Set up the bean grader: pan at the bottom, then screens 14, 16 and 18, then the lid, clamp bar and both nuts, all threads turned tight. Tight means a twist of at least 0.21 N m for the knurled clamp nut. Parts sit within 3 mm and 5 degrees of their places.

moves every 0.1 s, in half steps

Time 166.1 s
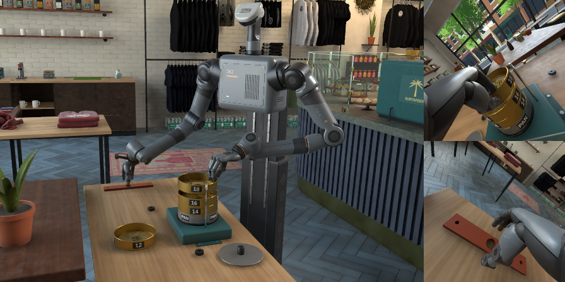C514 R400677762493600498467500594072t517502623i528591624m506591624r483591621e486601783 L509638661465591479578541547000t517461623i524446625m506447624r487444620e634596684

hold
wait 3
L500498494
L501498492
L502498490500502500500
L501498492
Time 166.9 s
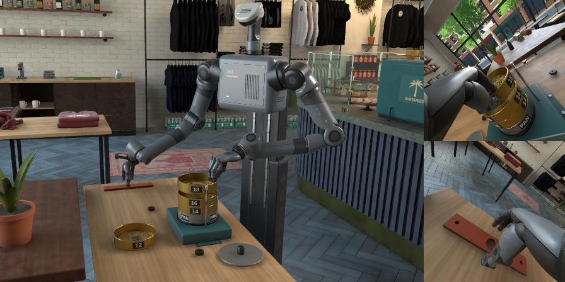C514 R400677762493600497467500594072t517502623i528591624m506591624r483591621e486601783 L509638660465591479578541547000t517461623i524446625m506447624r487444620e634595683

L502498493500500500500
L502496496
L500496497
L500496500
hold
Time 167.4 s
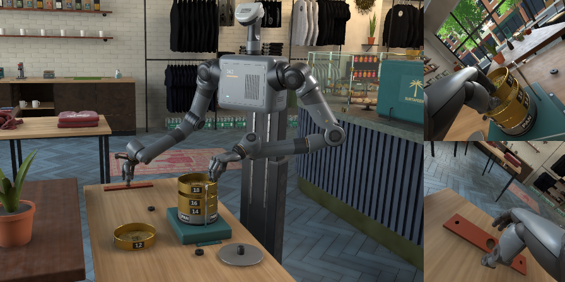C514 R400677762493600497467500594072t517502623i528591624m506591624r483591621e486601783 L509638658466592479579540547000t517461623i524446625m506447624r487444620e634595682

Lt506467483i498521489m500508495r500503499
L500498500
hold
hold
L500508500
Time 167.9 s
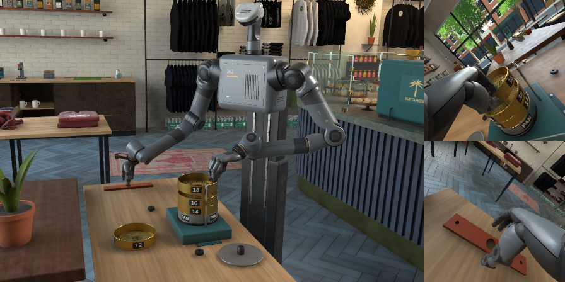C514 R400677762493600497467500594072t517502623i528591624m506591624r483591621e486601783 L509638658466592479579540547000t517461623i524446624m506447623r487444621e634595682

L501516502
L501518502
L501512502
L500508500e499500496
L500508500e498500494
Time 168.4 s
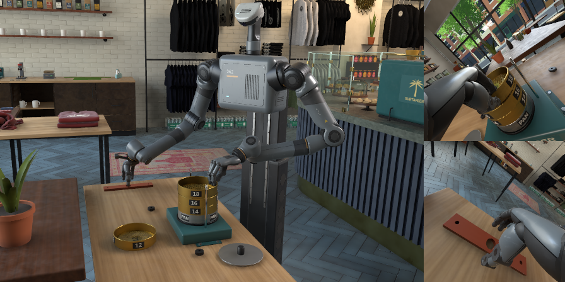C514 R400677762493600497467500594072t517502623i528591624m506591624r483591621e486601783 L509642658466592479579540547000t517461623i524446624m506447623r487444621e634596683

Le497502500
L500502500
hold
hold
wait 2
L501500502
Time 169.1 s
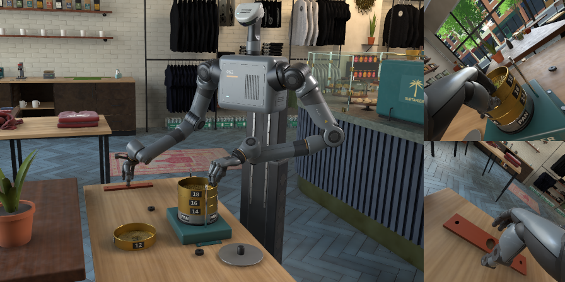C514 R400677762493600498467500594072t517502623i528591624m506591624r483591621e486602784 L509642658466592479579540547000t517461623i524446624m506447623r487444621e633596683

hold
hold
L500500500
hold
hold
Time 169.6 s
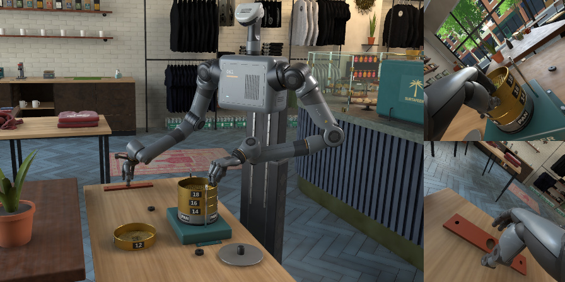C514 R400677762493600497467500594072t517502623i528591624m506591624r483591621e486602784 L509643658466592479579540547000t517461623i524446624m506447623r487444621e633596683

L500500500500500500500t503482493i499511495m500504498r500502499
Lt500501500i500501500m500501500r500501500
Li500499500m500499500r500499500
Lt500501500i500499500m500498500r500498500
L502500499t500501500i500498500m500498500r500497500
Lt500502500i500498500m500497500r500497500
